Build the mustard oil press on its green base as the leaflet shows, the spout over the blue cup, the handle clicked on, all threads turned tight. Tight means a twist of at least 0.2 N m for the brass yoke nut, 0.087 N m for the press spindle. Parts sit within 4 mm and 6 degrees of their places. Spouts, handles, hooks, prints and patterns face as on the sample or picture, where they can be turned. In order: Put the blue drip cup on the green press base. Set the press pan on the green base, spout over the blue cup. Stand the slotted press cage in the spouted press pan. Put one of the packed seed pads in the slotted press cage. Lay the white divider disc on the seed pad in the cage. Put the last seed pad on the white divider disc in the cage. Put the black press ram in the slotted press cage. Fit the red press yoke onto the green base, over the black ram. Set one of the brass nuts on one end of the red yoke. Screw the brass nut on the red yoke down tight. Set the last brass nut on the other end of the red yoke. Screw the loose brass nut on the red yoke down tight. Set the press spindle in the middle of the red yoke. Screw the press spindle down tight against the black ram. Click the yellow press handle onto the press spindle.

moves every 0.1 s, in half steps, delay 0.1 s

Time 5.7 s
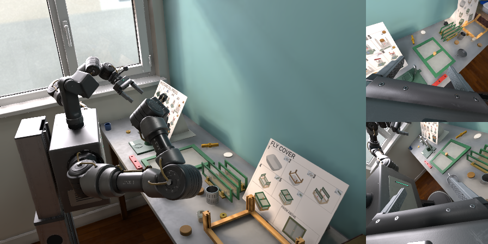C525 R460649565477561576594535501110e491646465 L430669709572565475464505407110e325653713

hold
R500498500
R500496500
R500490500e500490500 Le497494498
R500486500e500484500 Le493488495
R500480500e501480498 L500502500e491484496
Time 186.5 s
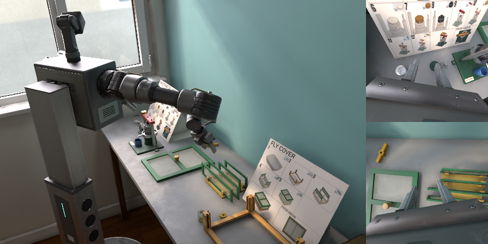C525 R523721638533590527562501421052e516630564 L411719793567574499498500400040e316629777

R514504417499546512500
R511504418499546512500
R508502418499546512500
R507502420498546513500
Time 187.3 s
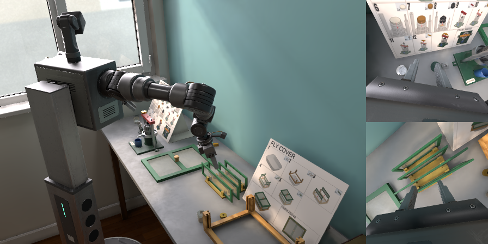C525 R526722605527596506503506400052e509617551 L411719792567574499499500400040e316629777

R503504419499546512500e479474474
R500506420499546512500e480476476
R501508421499546512500e482478480
R501510421498544513500e486480485
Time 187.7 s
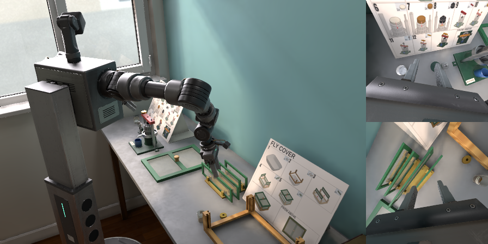C525 R526723589520598498470504405052e505611547 L411719792567574499499500400040e316629777

R502514423499544512500e486484485
R501516425500544510500
R500520427503546509500
R500526430506546509500
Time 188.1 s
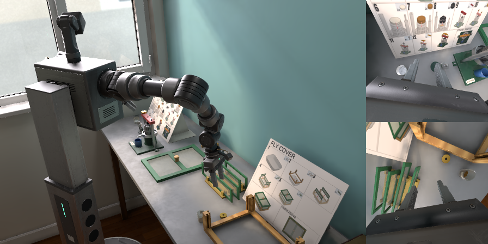C525 R526727574511599494442501418052e503608544 L411719792567574499499500400040e316629777

R501534432508546510500
R503538436509544508500
R503540443507542507500
R503538451507536505500
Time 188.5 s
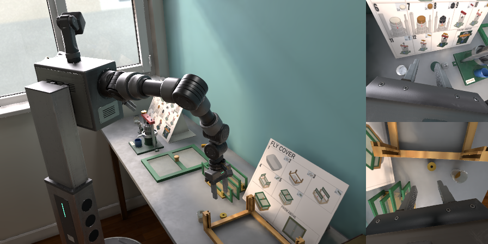C525 R527734561503600497420501440052e503609544 L411719792567574499499500400040e316629777

R502530462505530503500
R501524471503522502500
R499516480503516502500
R499512484502510501500
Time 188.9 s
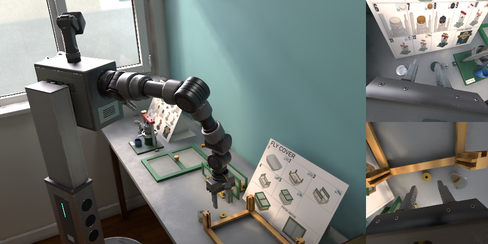C525 R527739555501600500411501455052e504612545 L411719792567574499499500400040e316629777

R500506490502506501500
R501504496502504501500
hold
hold
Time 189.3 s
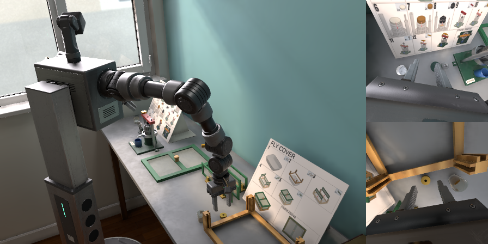C525 R527740553500600501409500458052e504612545 L411719792567574499499500400040e316629777

hold
R503520499498500499500
R506540499
R507556500
R506554499
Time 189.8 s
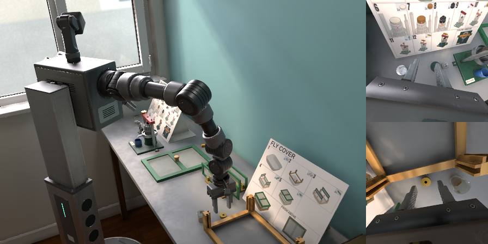C525 R527745553500600500409500458052e507618548 L411719792567574499499500400040e316629777

R502540501
R500522500
hold
hold
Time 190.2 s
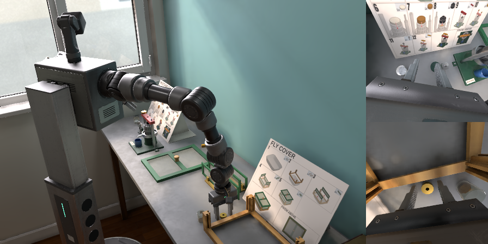C525 R528753553500600500409500458052e509623551 L411719792567574499499500400040e316629777

hold
R502500501499500502471
hold
hold
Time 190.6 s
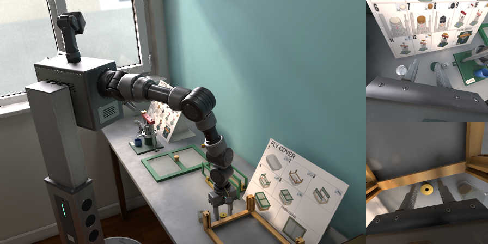C525 R528753553500600500409500458051e509623551 L411719792567574499499500400040e316629777

hold
hold
hold
hold
R500500500500500500493
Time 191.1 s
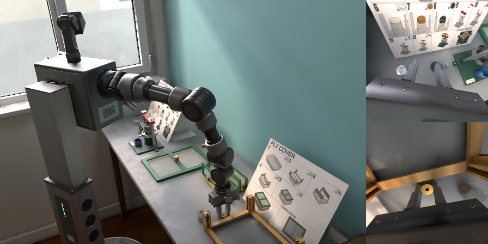C525 R528753553500600500409499458028e509623551 L411719792567574499499500400040e316629777

hold
hold
R498500499500500500504
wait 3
R500478500
R498458503500498500500
R487448523501490498500
R471454548501480498500
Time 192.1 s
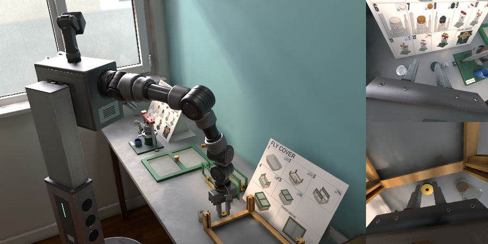C525 R528748554500600499410500457028e507617548 L411719792567574499499500400040e316629777

R457466572500470500500
R451480588499464502500
R450488600499460502500
R455492600500460500500
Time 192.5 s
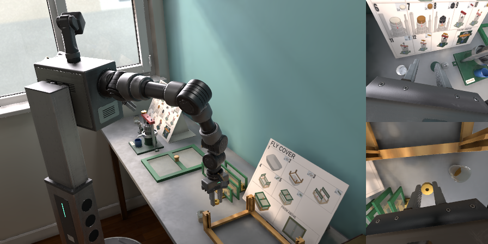C525 R519742569500600499421500439028e506615548 L411719792567574499499500400040e316629777

R458494602502460501500
R460494604502460501500
R461494605500460500500
R461494605500462500500
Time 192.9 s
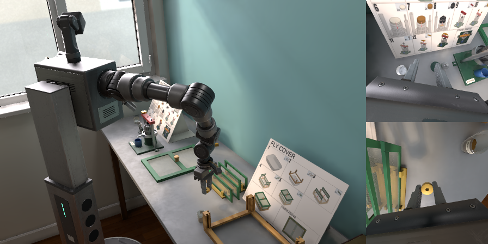C525 R511740589500600500441500419028e510622553 L411719792567574499499500400040e316629777

R463494606500462500500
R463492606500460500500e534550567
R461490602500460500500e532550576
R461486602500460500500
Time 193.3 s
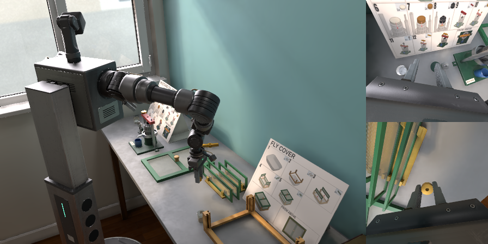C525 R503739610501600500465500406028e517632565 L411719792567574499499500400040e316629777

R455484600499460502500
R457480601499460502500
R454480597500462500500
R452478598500460500500e521524624
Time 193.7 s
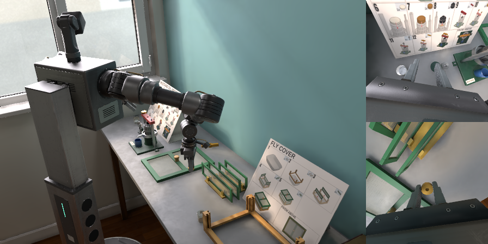C525 R495735630500600499493499400028e522641585 L411719792567574499499500400040e316629777

R450474597500460500500e519502637
R450470597499460502500e515480647
R449470594499460502500e504464652
R449470591500460500500e495446655
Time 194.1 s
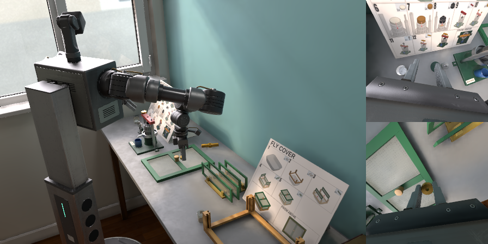C525 R485730650500600500520500402028e525639614 L411719792567574499499500400040e316629777

R449468591500462500500e483446647
R447466590500462500500e472444639
R446464589500460500500e464450626
R444464588500460500500
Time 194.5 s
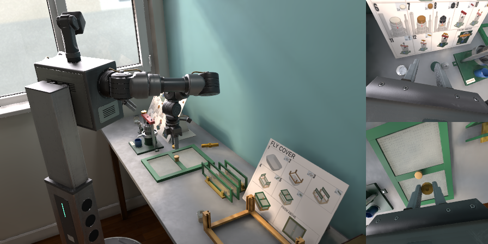C525 R475724669500600499546499411028e520628643 L411719792567574499499500400040e316629777

R441464588499460502500
R440464587501460503500e447462594
R440462587502460501500e441446595
R439460584502460501500e435446586
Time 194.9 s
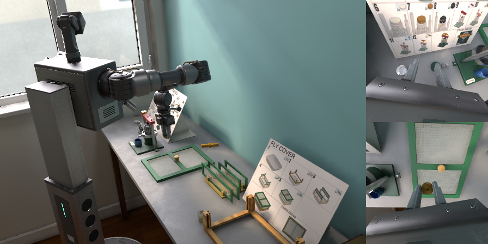C525 R463717686500600499569499428028e509620662 L411719793567574499499500400040e316629777

R436460582500460500500 L498500499
R435460579500462500500
R444464571500466500500
R453468560502470501500
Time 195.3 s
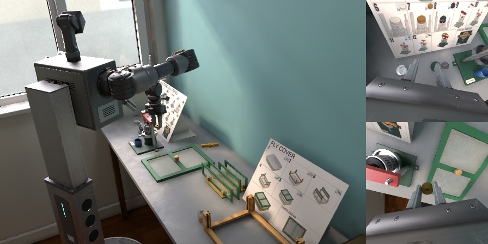C525 R450709703500600499586499449028e496613677 L411719792567574499499500400040e316629777

R463474547502476501500
R471482536502482501500
R481488524500488500500
R487492515500492500500
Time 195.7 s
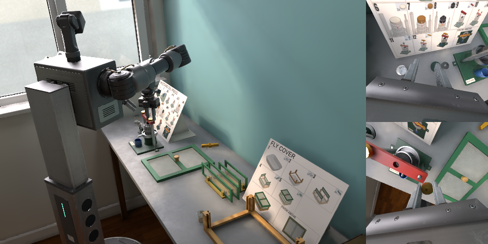C525 R443704712500600500593500463028e489610682 L411719792567574499499500400040e316629777

R494494508
hold
R499498502
hold
